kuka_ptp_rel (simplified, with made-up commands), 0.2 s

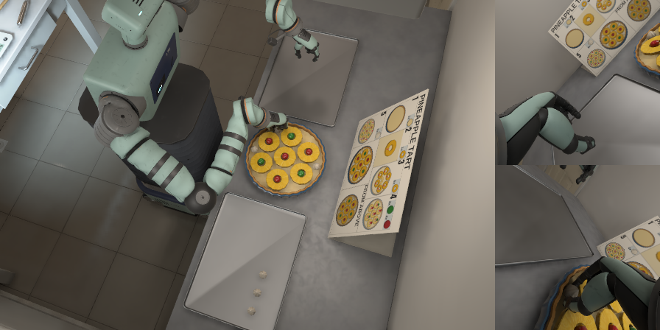R joints 68 35 -64 114 62 -93 86, 470 13 33, 0 0 -100, 87 50 0, 11, tips 12 22 105, 13 55 106, 6 37 59. L joints 95 85 -86 128 77 -72 96, 504 243 135, 0 0 -100, -100 0 0, 24, tips 13 -14 105, 13 -65 106, 5 -37 62. Torso joints 180. Base. Camera 694 -605 1293, -20 34 -92, 94 32 -9

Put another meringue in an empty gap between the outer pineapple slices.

R: PTP_REL {A1 -0.04, A2 -0.04, A3 -0.03, A4 -0.10, A5 -0.08, A6 0.08, A7 -0.07}
R: GRIP(13.9)
R: SET_thumb({thumb_x -0.4, thumb_y -4.4, thumb_z 0.3})
R: SET_index({index_x -0.4, index_y 5.1, index_z 0.2})
L: PTP_REL {A1 -0.01, A2 -0.02, A3 0.00, A4 -0.06, A5 0.01, A6 0.03, A7 -0.05}
L: GRIP(23.8)
